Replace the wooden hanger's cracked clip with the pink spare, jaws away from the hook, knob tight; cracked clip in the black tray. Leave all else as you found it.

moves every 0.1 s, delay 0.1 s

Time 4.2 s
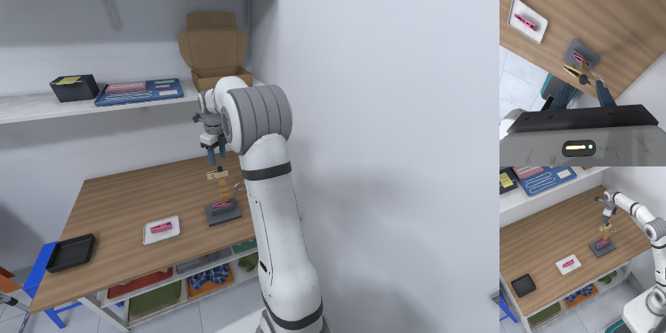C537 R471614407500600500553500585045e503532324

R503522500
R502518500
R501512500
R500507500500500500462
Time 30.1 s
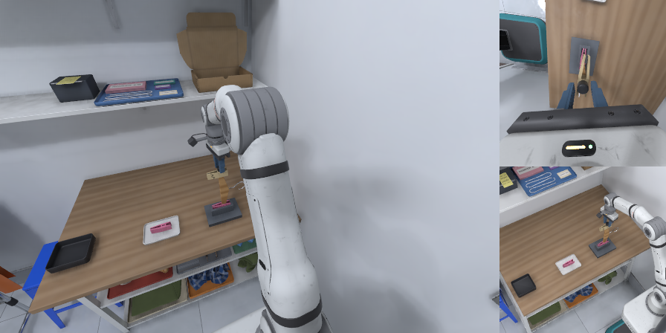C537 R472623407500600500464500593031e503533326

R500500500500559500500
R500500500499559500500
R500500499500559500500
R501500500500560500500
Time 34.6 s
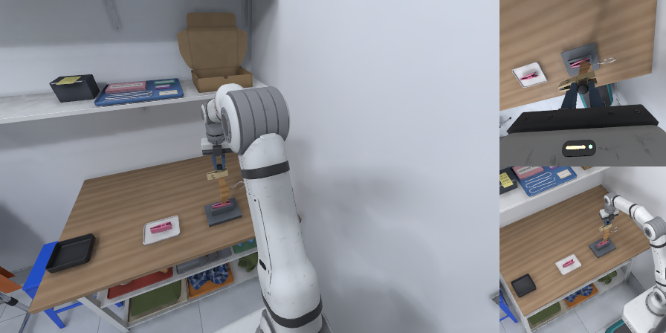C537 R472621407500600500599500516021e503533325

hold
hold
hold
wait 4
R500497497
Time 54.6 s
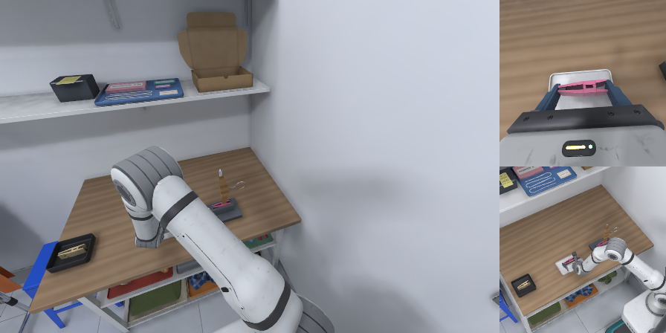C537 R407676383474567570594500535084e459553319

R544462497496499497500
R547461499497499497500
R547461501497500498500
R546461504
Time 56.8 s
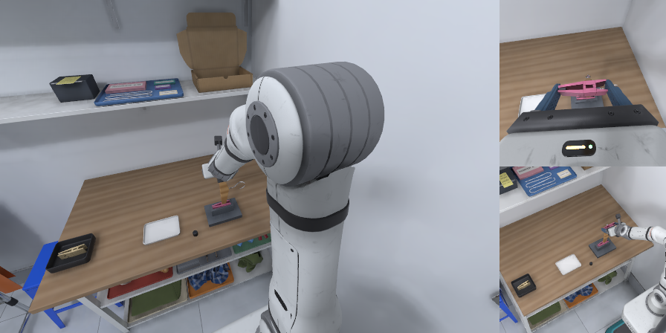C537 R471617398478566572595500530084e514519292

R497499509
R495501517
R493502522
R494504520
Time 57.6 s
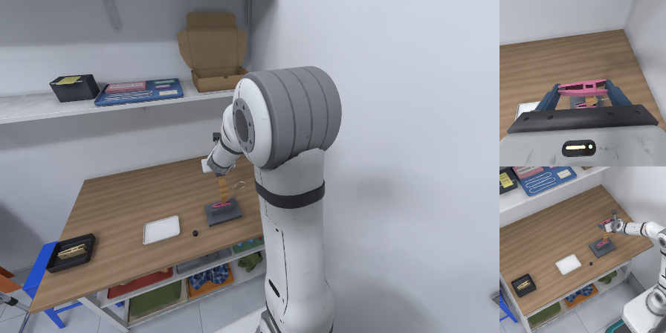C537 R468621408478566572595500530084e510522302

R500503499
hold
hold
R500500500
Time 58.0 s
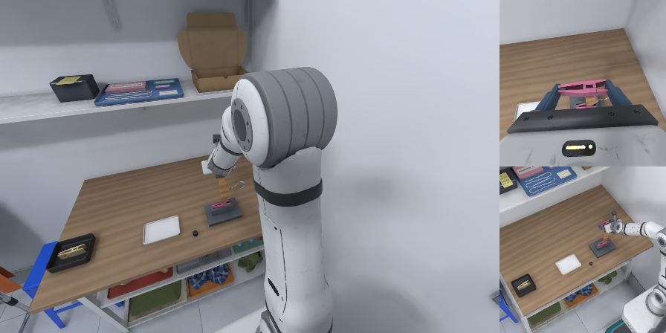C537 R468622408478566572595500530084e509522303

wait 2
R500502500
R500506500
R500511500
R500515500
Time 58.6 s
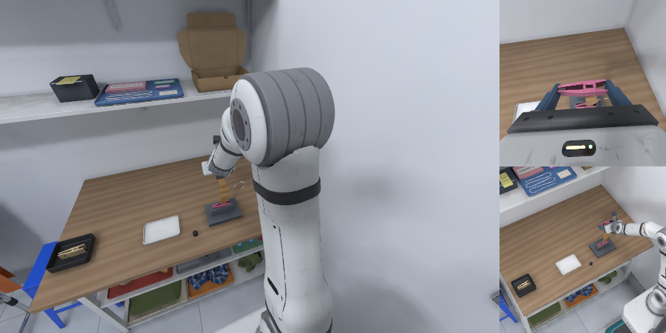C537 R468624408478566572595500530084e509522305

R500515500
R500512499
R500508499
R500505500
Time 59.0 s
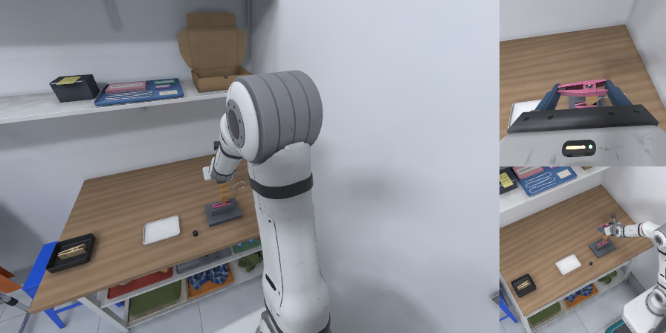C537 R468629408477566572595500530084e507524308

hold
R501502500
hold
hold
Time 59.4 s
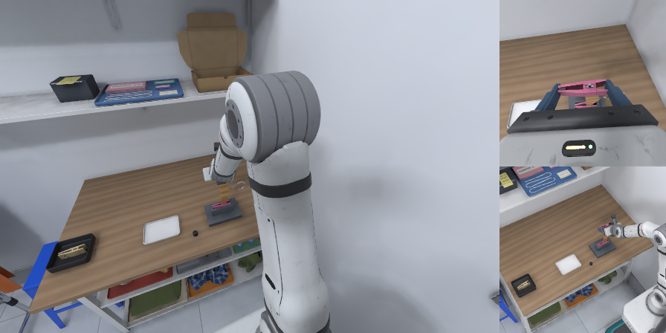C537 R468629408477565572595500530084e507524308

R500502500499500500516
hold
hold
hold
hold
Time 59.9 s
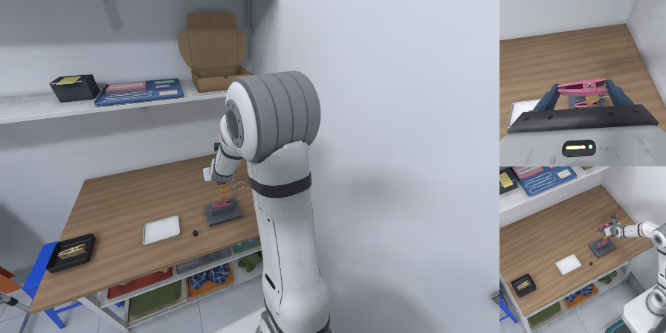C537 R468630408477566572595500530097e507524308

hold
hold
hold
R502495495
R503491489
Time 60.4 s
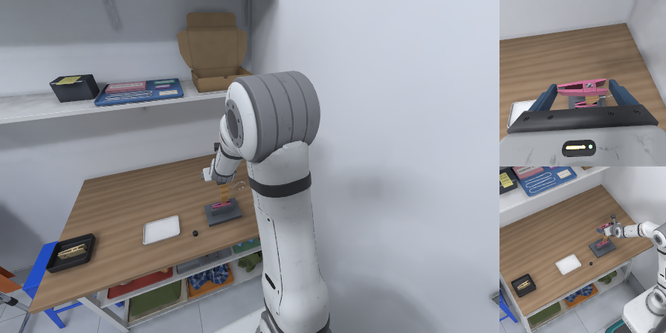C538 R468629407477566572595500530100e507524307

R504489480500500499500
R502492475499500497460
R495507473497501495460
R488523475495501492460
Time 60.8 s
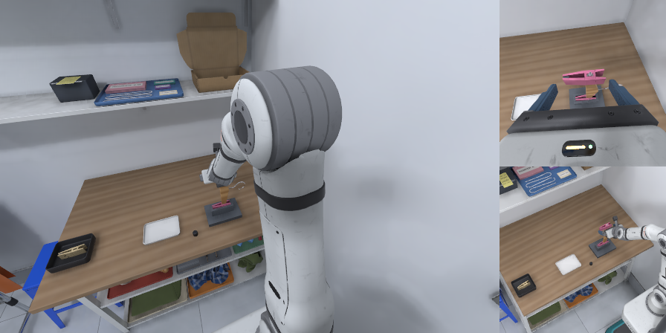C537 R468627398480568571596497530096e509521300

R484535477492501489460
R483539479490502487463
R483540480488502487500
R482542481486502487500
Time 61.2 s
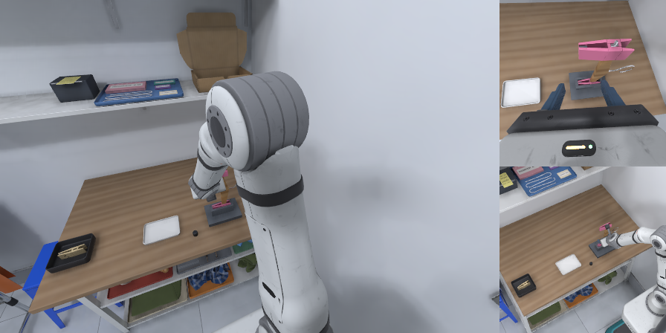C537 R462642390494579562595485528060e499525306

R481543481483502488500
R480543481480503490500
R479542483478503493500
R477542484476502497500
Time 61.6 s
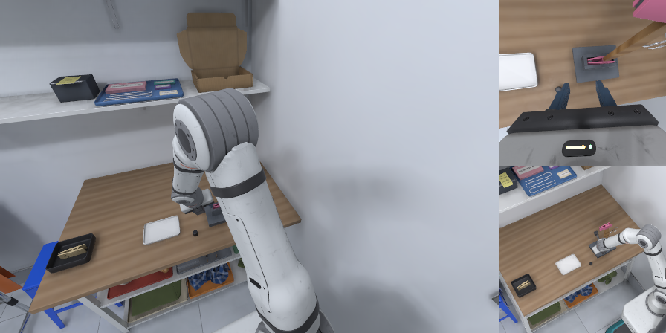C537 R453659382509592539593479530050e486533316

R476541485474502502500
R476538486474502506500
R480528490480502508500
R486518494487502507500
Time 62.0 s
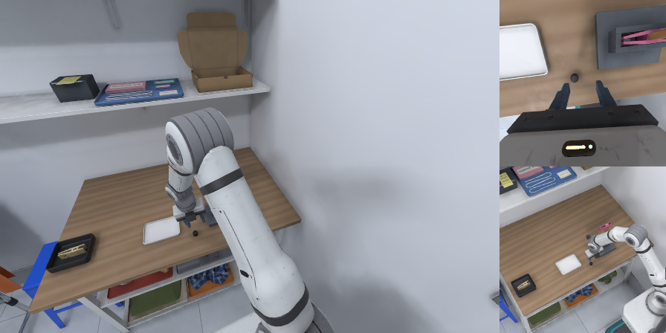C538 R444675377504600506595494532050e478545328

R493508497493501505500
hold
hold
hold
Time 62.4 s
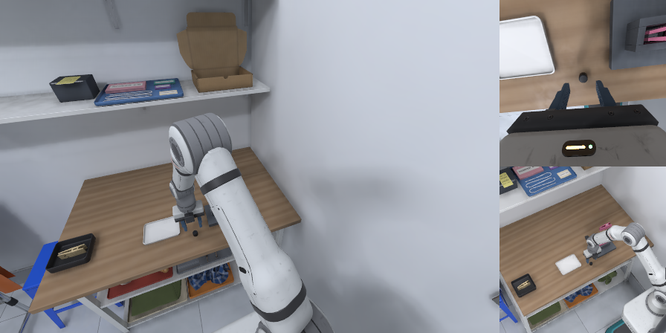C537 R442677376500600500595501531050e478547331

hold
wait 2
R500504500
R501510500500500499488
R501518500
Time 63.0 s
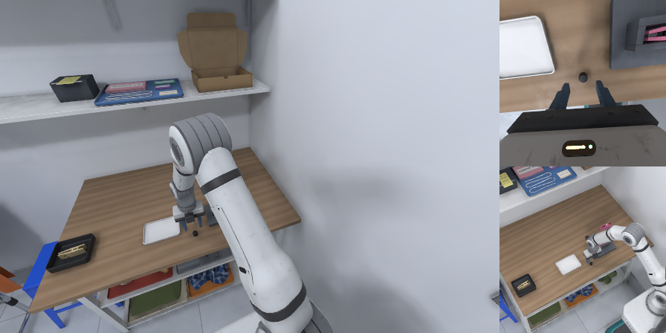C537 R442678376500600500595500531050e477548332

R501523500500500500500
R501522500
R501518500
R500512500
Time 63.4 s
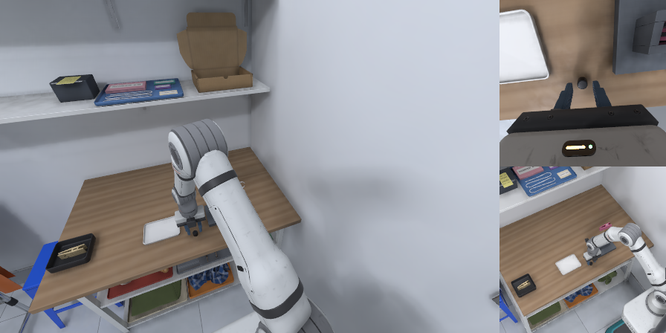C537 R442687376500600500595500531038e475553335

R500507500500500500462
R500503500
hold
hold
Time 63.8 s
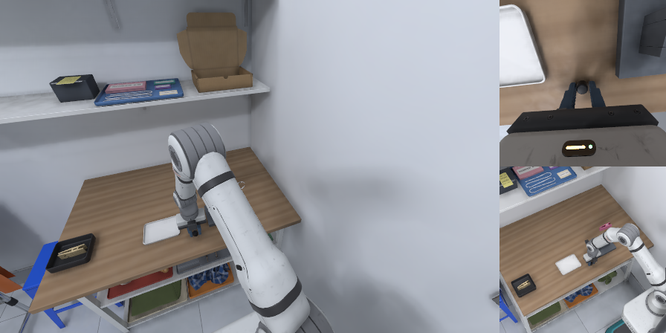C537 R442689376500600500595500531022e474554336

R500494499
R501487499
R505473498
R510461496500501500500
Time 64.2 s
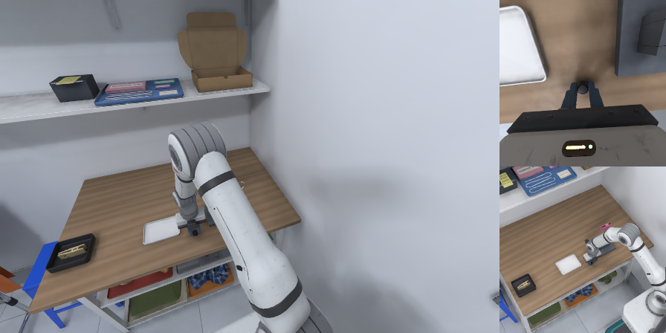C537 R443686376500600500595500531021e476550334

R516450495
R520446494500501500500
R523444497500502500500
R524443499500502500500
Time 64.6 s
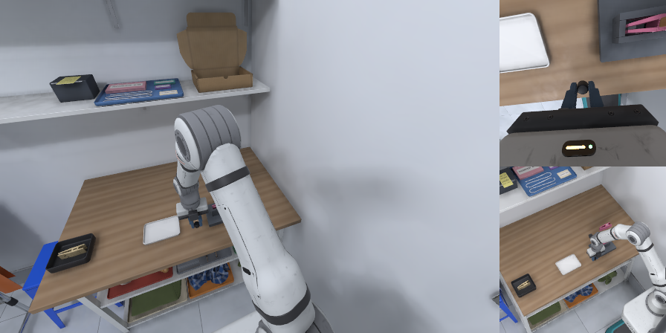C537 R449666374500600500595500530021e487537323

R524443503501502500500
R524444508501503500500
R524446515501504500500
R524449522501504500500
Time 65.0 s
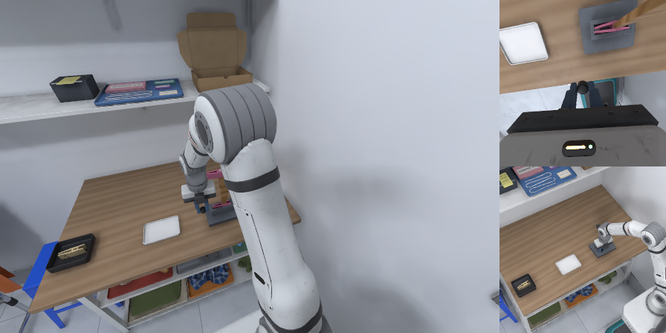C537 R459643376499600502596501526021e500527312

R523454530500504500500
R521459537499505499500
R518468543499505499500
R515477545499504499500
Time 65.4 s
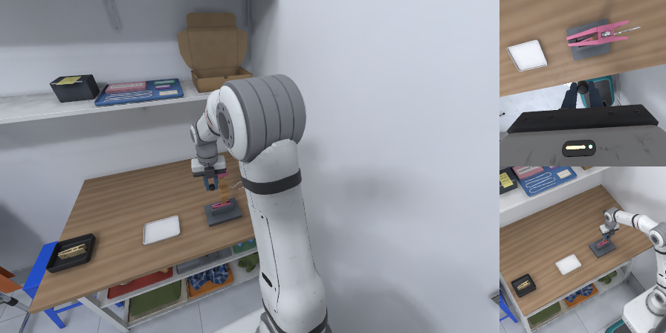C537 R468624388499600501598501520021e504527314

R511486537499503499500
R506492526
R502497512
hold
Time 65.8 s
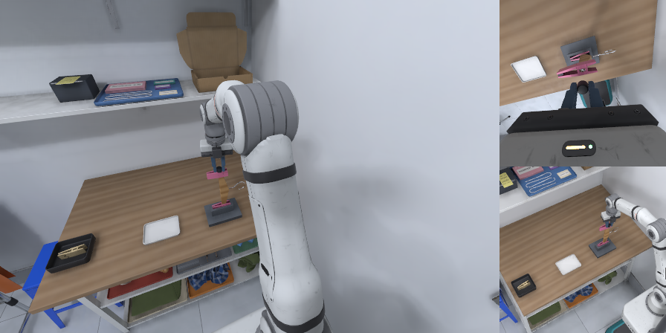C538 R472618402500600500599500516021e504530321

R500500500
hold
R500500500
hold
hold
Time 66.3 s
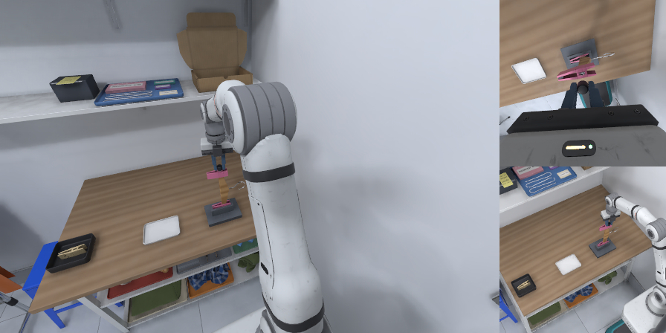C537 R472619402500600500599500516021e504530321

R500500502
R499500505
R499502509500501500500
R498504511
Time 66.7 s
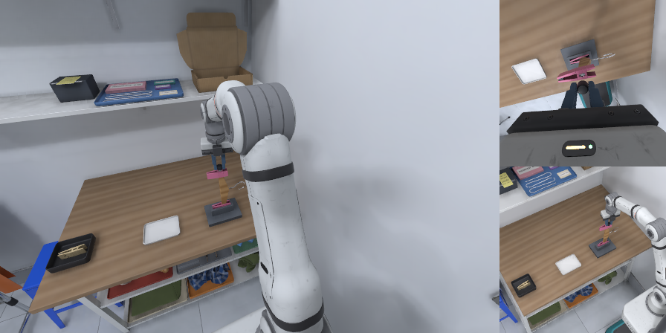C537 R472619404500600500599500516021e504531323

R498506509
R499508505
R500507502
R500506501
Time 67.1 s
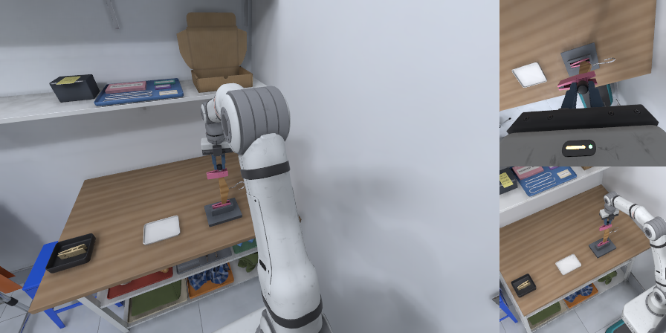C537 R472622407500600500599500516021e503533325

R500504500
R500503500
hold
hold
R500501500500522500500
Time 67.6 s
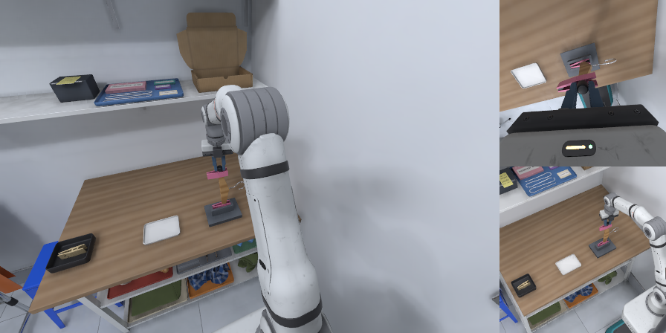C537 R472623407500600500599500516021e502533326

R500501500500544500500
R500501500500554500500
R500501500499555500500
R500501500499555500500
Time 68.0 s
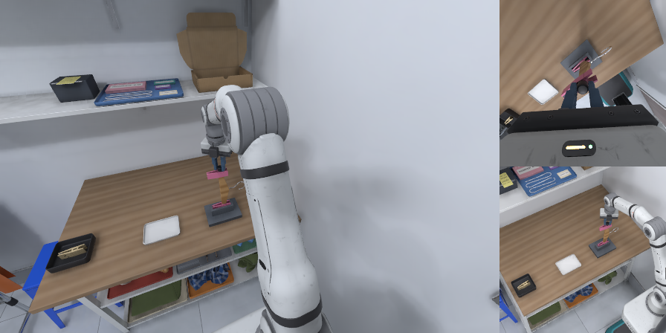C537 R472623407500600500591500459021e502533326

R500501500500555500500
R500501500500555500500
R500501500500555500500
R501501500500555500500
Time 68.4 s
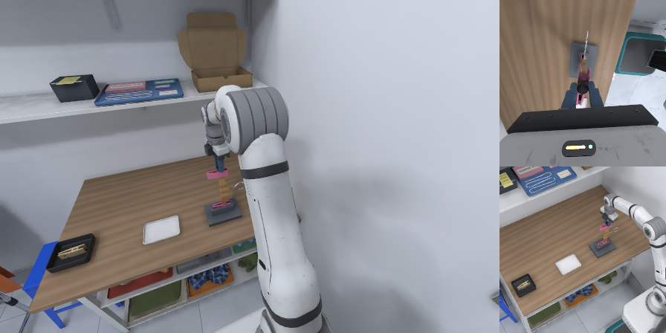C537 R471623407500600500536500407021e502533326

R500501500500556500500
R500501500500556500500
R500501500499555500500
R500501500499555501500
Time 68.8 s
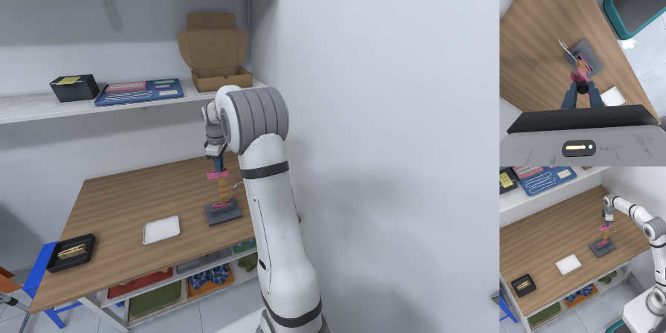C537 R471623407500600500459500409021e502533326

R500501500500555500500
R500501499500555500500
R500501499500555500500
R500501500500556501500
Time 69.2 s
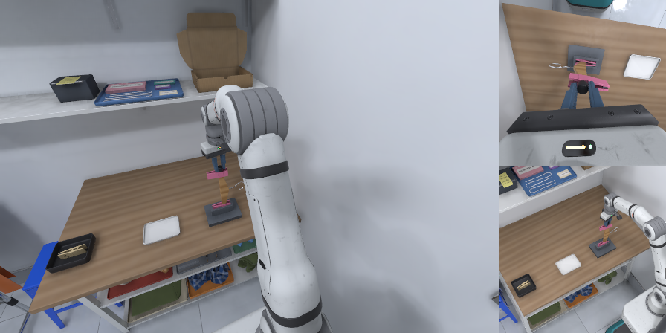C537 R472623407500600500407500464021e502533326

R500501500499555500500
R500501500499555500500
R500501500500555500500
R500501500500555500500
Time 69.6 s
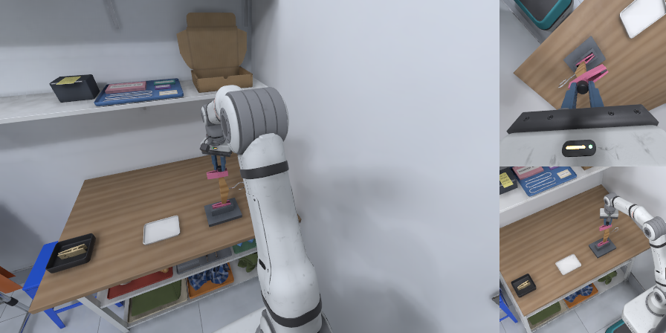C537 R472623407500600500408500540021e502533326

R500501500500555500500
R500501500500556500500
R500501500500556500500
R500501500500555500500
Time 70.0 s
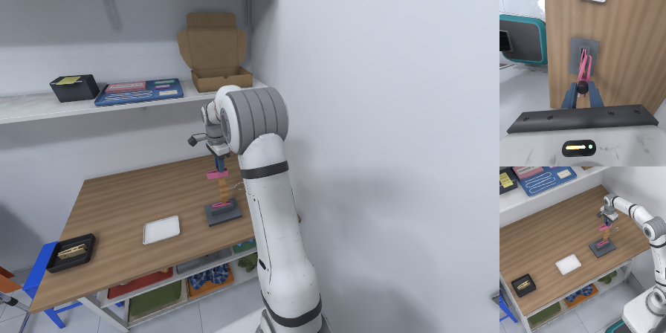C537 R472623407500600500464500593021e502533326

R500501500500555500500
R500501500500555500500
R500501500500555500500
R500501500500555500500
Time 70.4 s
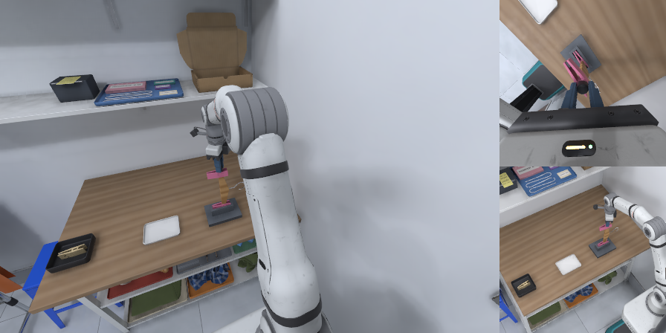C537 R472623407500600500540500592021e502533326

R500501500500552500500
R500501500500534500500
hold
hold
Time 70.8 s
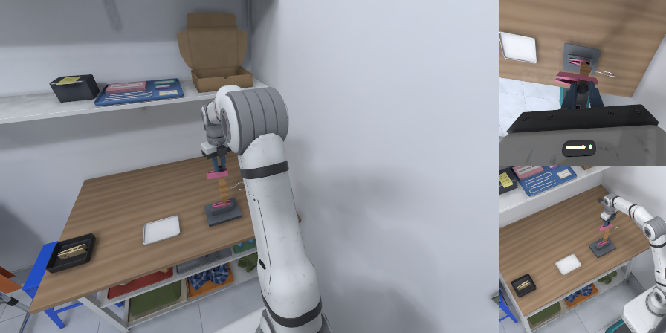C537 R472623407500600500584500554021e502533326

hold
R500501500500500500510
R500501500500496500500
R500501500500476500500
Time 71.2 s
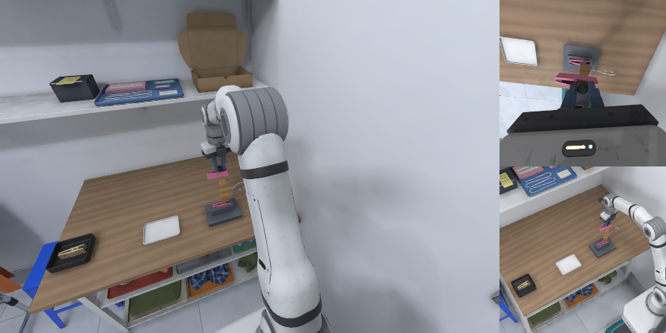C537 R472623407500600500584500555031e502534326

R500499500500454501500
R500499499500443501500
R500499500500441500500
R500500500501441500500
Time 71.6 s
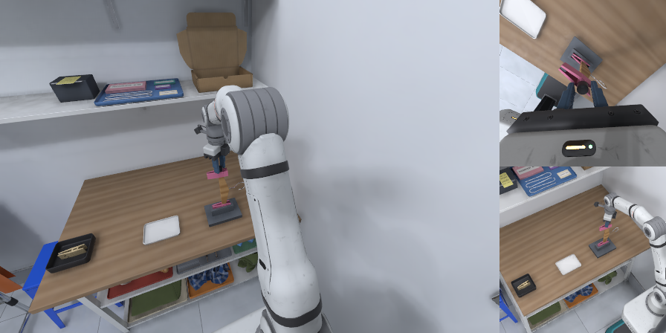C537 R472623407500600500527500596031e502533326

R500500500500441500500
R501500500500441500500
R500500500500441500500
R500500500500441500500
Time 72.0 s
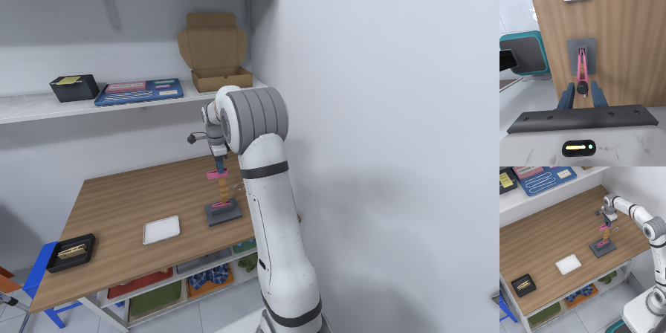C537 R472623407500600500446500584031e502533326

R500499499500441500500
R500499500500441500500
R500500500500441501500
R500500500500441500500
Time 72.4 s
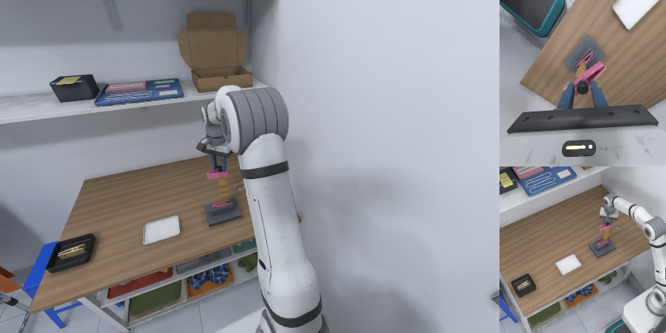C537 R471623407500600500401500517031e503533326

R501500500500441500500
R500500500500441500500
R500500500500441500500
R500500500500441500500
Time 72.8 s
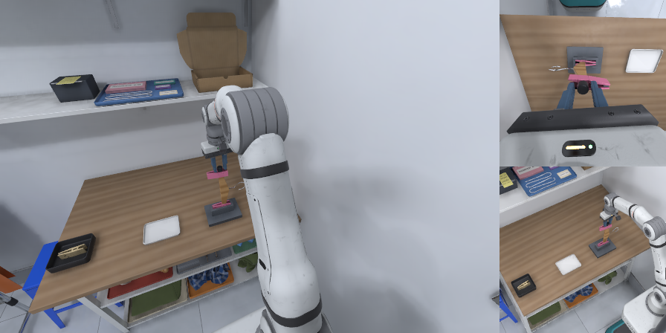C537 R472623407500600500422500438031e502534326

R500499499500441500500
R500500499500441500500
R500500500501440500500
R500500500501440501500
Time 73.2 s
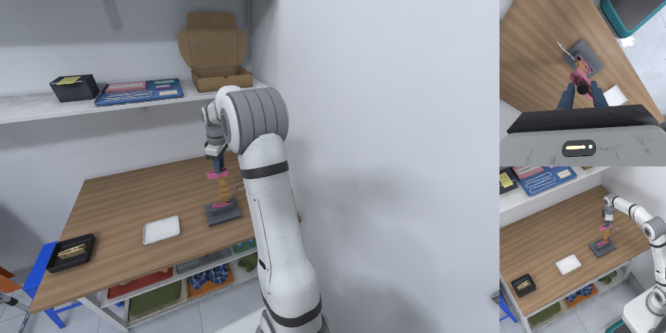C537 R472623407500600500505500400031e502533326

R500499500500441500500
R501500500500441500500
R500500500500441500500
R500500500500441500500
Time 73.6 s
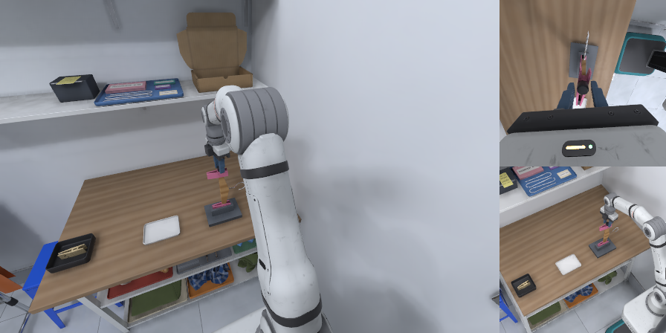C537 R472623407500600500570500429031e503533326

R500499500501441500500
R500500500500441500500
R500500500500445500469
R500500500500464500500
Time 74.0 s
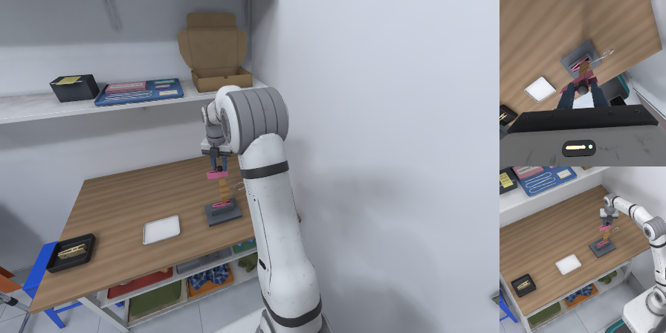C537 R472623407500600500600500503031e502534326

R500500499500489501500
R500499499500521501500
R500499500500545500500
R500500500500557500500
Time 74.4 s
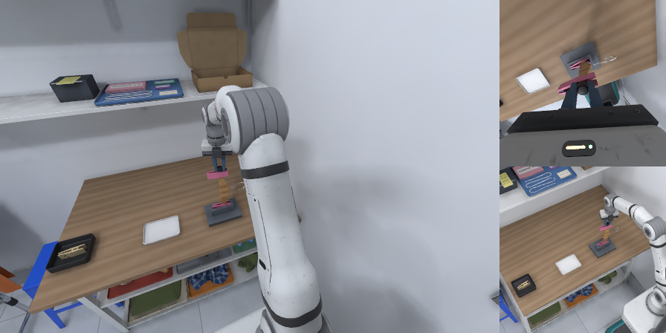C537 R472623407500600500599500485021e502533326

R500500500500559500500
R501500500500559500500
R500500500500559500500
R500499500500560500500
